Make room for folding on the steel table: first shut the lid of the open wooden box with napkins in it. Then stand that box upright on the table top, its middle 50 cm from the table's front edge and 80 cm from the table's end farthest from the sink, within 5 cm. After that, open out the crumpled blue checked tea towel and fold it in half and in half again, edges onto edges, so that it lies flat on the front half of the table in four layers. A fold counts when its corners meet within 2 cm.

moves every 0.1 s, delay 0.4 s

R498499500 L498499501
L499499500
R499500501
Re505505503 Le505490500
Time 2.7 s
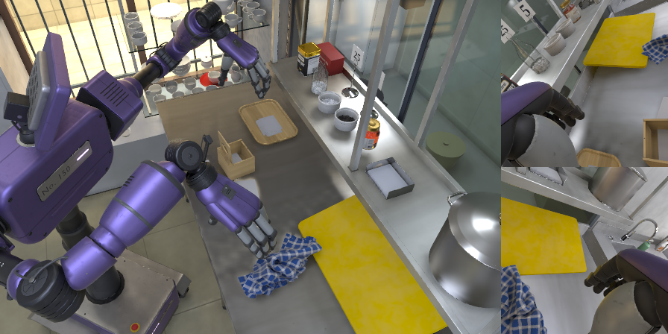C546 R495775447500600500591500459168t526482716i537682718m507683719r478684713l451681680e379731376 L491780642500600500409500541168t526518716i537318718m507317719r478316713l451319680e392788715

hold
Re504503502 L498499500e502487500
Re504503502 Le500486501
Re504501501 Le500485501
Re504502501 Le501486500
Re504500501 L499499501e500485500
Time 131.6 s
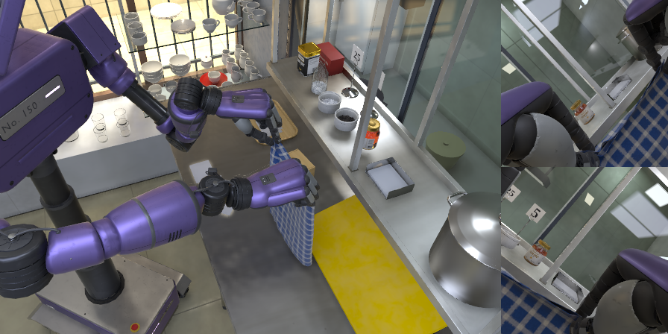C546 R547750462559579517574439528000t527567719i529593721m511579610r483575598l462573589e378688372 L523750525550586507413550506000t527435718i529409720m511421609r482425598l462427589e426799589

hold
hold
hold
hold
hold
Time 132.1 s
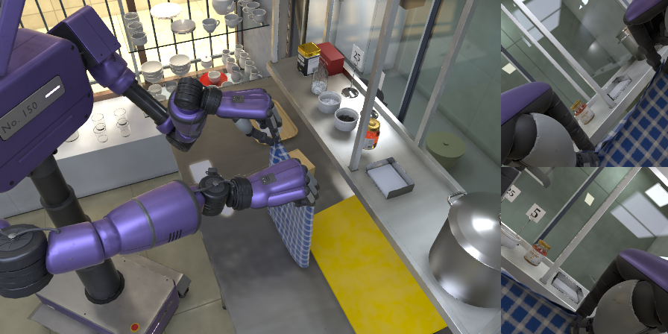C546 R547750462559579517574439528000t527567719i529593721m511579610r483575598l462573589e378688372 L523750525550586507413550506000t527435718i529409720m511421609r482425598l462427589e426799589

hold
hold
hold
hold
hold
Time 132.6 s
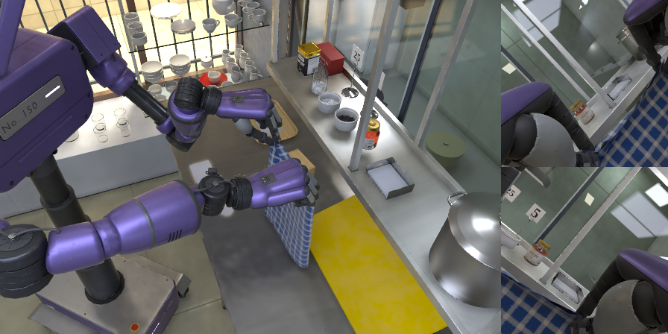C546 R547750462559579517574439528000t527567719i529593721m511579610r483575598l462573589e378688372 L523750525550586507413550506000t527435718i529409720m511421609r482425598l462427589e426799589

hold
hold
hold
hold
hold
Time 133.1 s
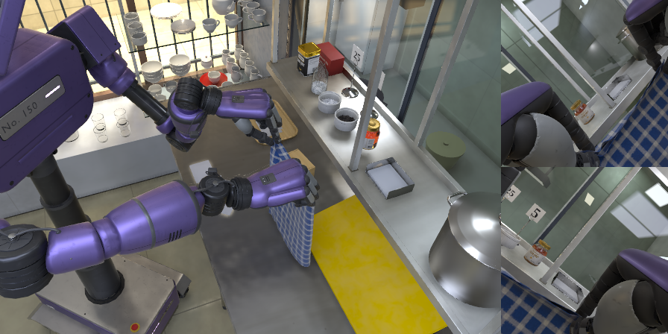C546 R547750462559579517574439528000t527567719i529593721m511579610r483575598l462573589e378688372 L523750525550586507413550506000t527435718i529409720m511421609r482425598l462427589e426799589

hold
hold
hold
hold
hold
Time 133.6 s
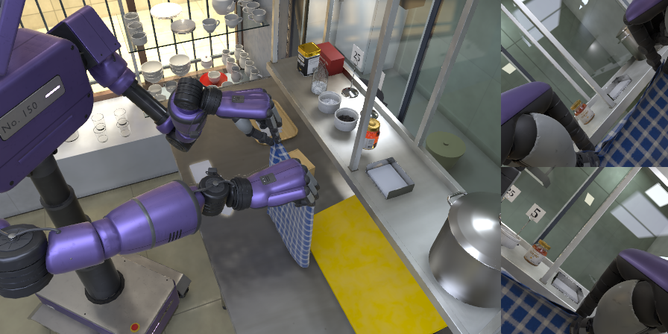C546 R547750462559579517574439528000t527567719i529593721m511579610r483575598l462573589e378688372 L523750525550586507413550506000t527435718i529409720m511421609r482425598l462427589e426799589

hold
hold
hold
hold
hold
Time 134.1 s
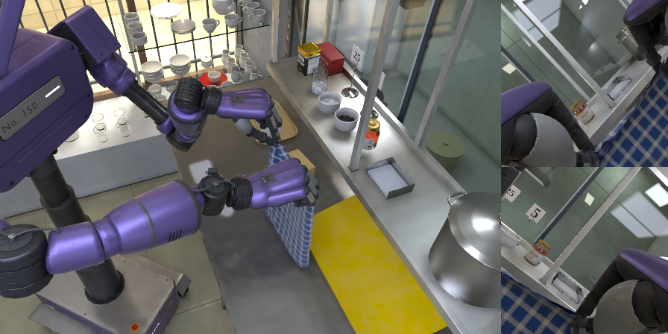C546 R547750462559579517574439528000t527567719i529593721m511579610r483575598l462573589e378688372 L523750525550586507413550506000t527435718i529409720m511421609r482425598l462427589e426799589

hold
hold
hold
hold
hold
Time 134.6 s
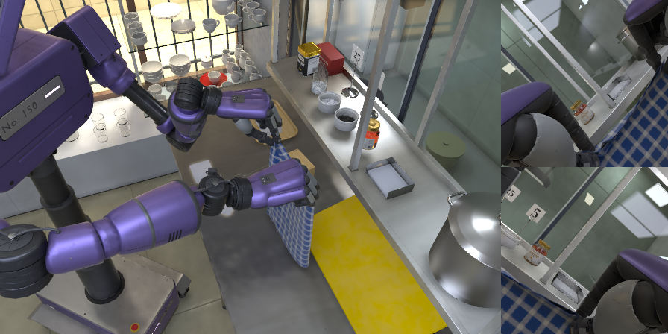C546 R547750462559579517574439528000t527567719i529593721m511579610r483575598l462573589e378688372 L523750525550586507413550506000t527435718i529409720m511421609r482425598l462427589e426799589

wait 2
R496505500 L497504500
R494510499 L495509499
R492513498 L492511498
R490511497 L490510497
R486510496 L486508495
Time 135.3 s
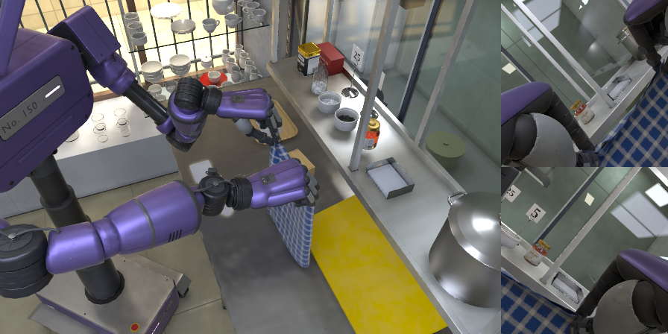C546 R547750462559579517574439528000t527567719i529593721m511579610r483575598l462573589e378688372 L523750525550586507413550506000t527435718i529409720m511421609r482425598l462427589e426799589

R483507495 L482507494
R481508494 L480505494
R481507493 L481506494
R481507494e497506495 L481506493
R481508494e496504495 L482505494e496502495
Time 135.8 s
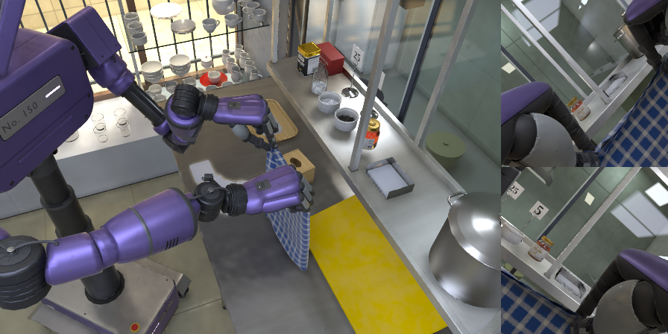C546 R542756460559579517574438528000t527567719i529593721m511579610r483575598l462573589e375695366 L518756524550586507414550505000t527435718i529409720m511421609r482425598l462427589e420804590

R481507495 L481505494e498502494
R480510494 L481507494
R482508495 L482506494
R481509494499499502500 L481508494
R479512494 L479510493
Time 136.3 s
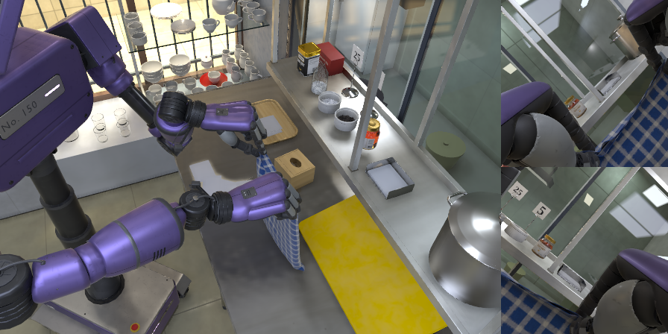C546 R532760456560578517573438527000t527567719i529593721m511579610r483575598l462573589e369699357 L508760520551586507414551505000t527435718i529409720m511421609r482425598l462427589e415808589

R477514492499499503500 L476513492
R474519491499499504500 L473518490500501501500
R472520490499499504500e493499493 L472521490e483510503
R471524491499498505500 L471523491500501502500e483509504
R472524491498498505500 L471524491500501502500e482509503
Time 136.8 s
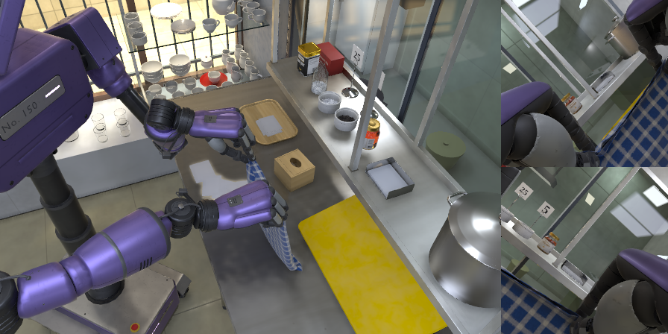C546 R524764453559579516574439528000t527567719i529593721m511579610r483575598l462573589e363702352 L499764517551586507414550505000t527435718i529409720m511421609r482425598l462427589e410810588

R472524490498499505500 L472524490
R472524490498499505500 L472524489501501502500
R472523490498499505500 L471524490500502502500
R472524491498498506500 L471524491
R472525491498498506500 L472524491e483506505
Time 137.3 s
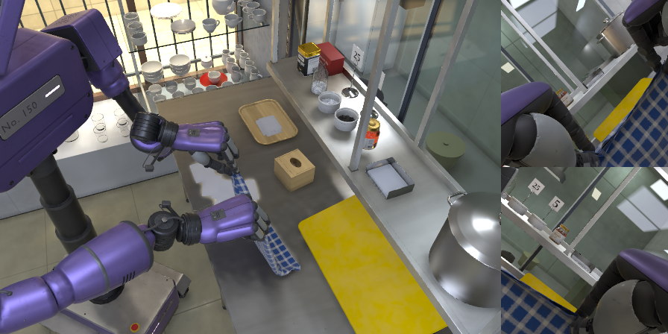C546 R508777447554583515577444531000t527567719i529593721m511579610r483575598l462573589e353704342 L483777511550586505414550506000t527435718i529409720m511421609r482425598l462427589e395818592

R472524491498499506500 L472524490500501502500e485505504
R471525490498499506500 L472524490500502502500
R471525490498499505500e497497498 L471524490
R472524490499499505500 L471523491
R473523491499499505500 L473523491500501502500e486502503
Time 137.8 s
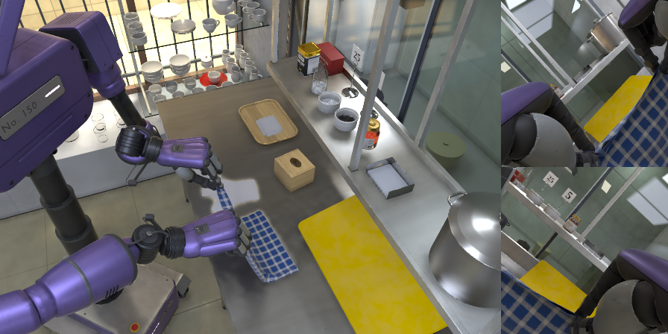C546 R494788442549586514579449534000t527567719i529593721m511579610r483575598l462573589e347705338 L469789506550586504414550507000t527435718i529409720m511421609r482425598l462427589e385822595

R478518492498499505500 L478518492
R483515495498499504500 L483514494
R490509498499499503500 L491508498501501502500
hold
L499498500500501501500
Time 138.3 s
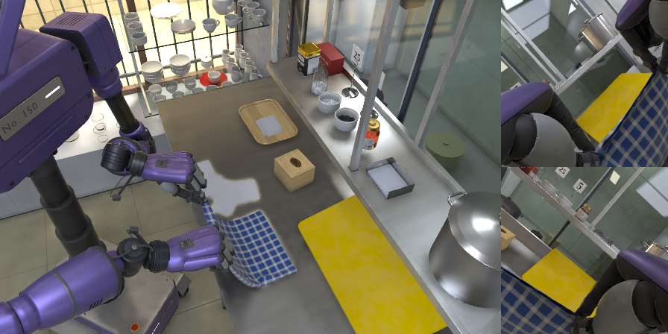C546 R479801436543589512582455535000t527567719i529593721m511579610r483575598l462573589e339707332 L454802500550587503413549508000t527435718i529409720m511421609r482425598l462427589e373826600

hold
L499499501
hold
hold
hold
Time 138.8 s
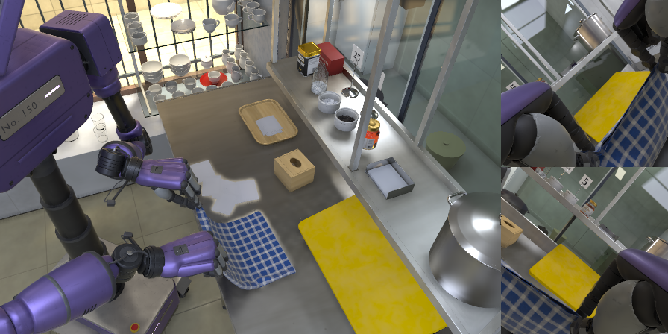C546 R475805434540591512583458537000t527567719i529593721m511579610r483575598l462573589e337706331 L450806498549587503413548510000t527435718i529409720m511421609r482425598l462427589e369826601

hold
hold
hold
hold
R501490500 L500490500499500499500
R503480499501501499500 L502479499499499498500
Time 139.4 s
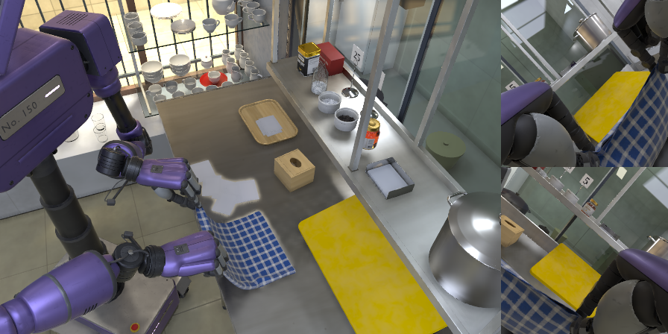C546 R475805434539591512583459537000t527567719i529593721m511579610r483575598l462573589e338705331 L450806498548587503413548510000t527435718i529409720m511421609r482425598l462427589e369826601

R505470498501501498500 L504470498499498497500e518496477
R505467498501501498500 L505466497499498496500
R507465498501502497500e506484504 L507464498500498496500
R507465498501502497500 L507464498499498496500e521493474
R507464498501501497500 L506464498499499496500e522494473
R506466498501501498500 L506465498499499495500e521494474
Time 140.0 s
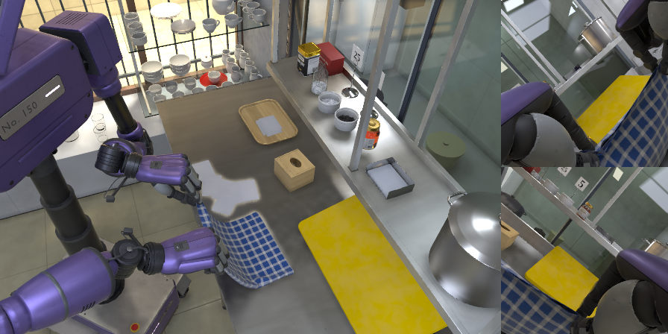C546 R477798434541590512583457536000t527567719i529593721m511579610r483575598l462573589e337702331 L452799498551586502414551508000t527435718i529409720m511421609r482425598l462427589e372826596

R507463498501501497500 L507463497499498495500e521490475
R506464498501501498500 L506465497499498495500e521489476
R507465498501502497500 L506464498499498495500e520489477
R507466497501502497500 L505465498499498495500e519488478
R505472498501501498500 L504471498499499496500e517489482
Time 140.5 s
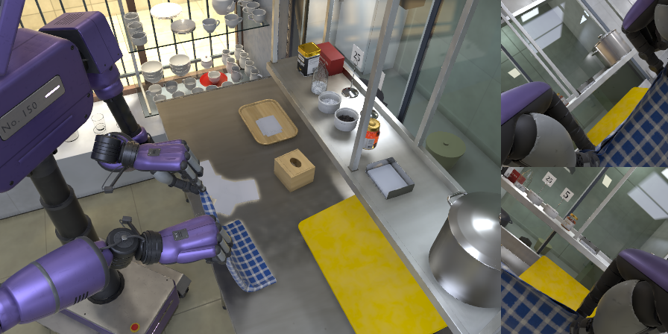C546 R482777432547587513581452532000t527567719i529593721m511579610r483575598l462573589e334690330 L457777496558582502418558504000t527435718i529409720m511421609r482425598l462427589e382822581

R504476499501501498500 L503476498499499497500e515491486
R503480500501501498500 L503479499499499497500e516491490
R503480500 L503480500499499497500e523489494
R502482499501501498500 L502482500e523489495
R502484500 L502485500500500498500
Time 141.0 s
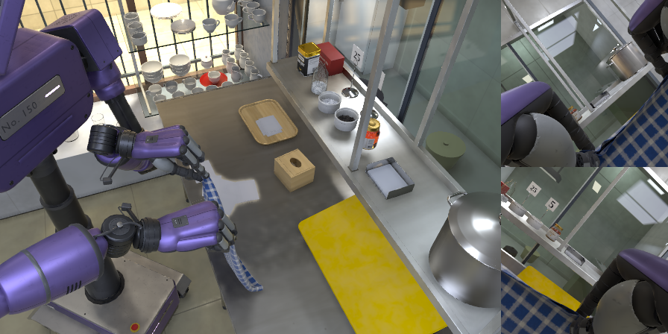C546 R486760430550585514580448529000t527567719i529593721m511579610r483575598l462573589e333682331 L461760495563578503422563501000t527435718i529409720m511421609r482425598l462427589e390816569

R500490501 L500490500
hold
hold
hold
hold
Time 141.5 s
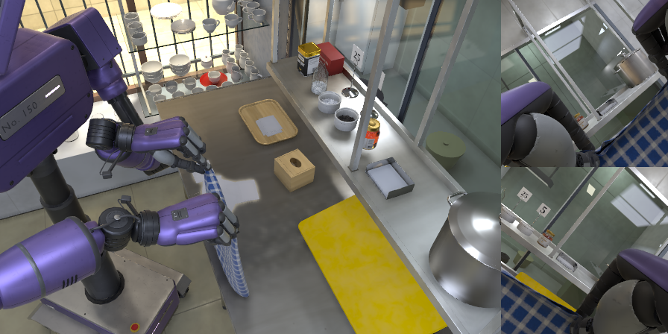C546 R488750430553584515579445527000t527567719i529593721m511579610r483575598l462573589e332679331 L464750494566575502425566499000t527435718i529409720m511421609r482425598l462427589e397812565

R499499500
L498498500
R499498500 L498498499
hold
hold
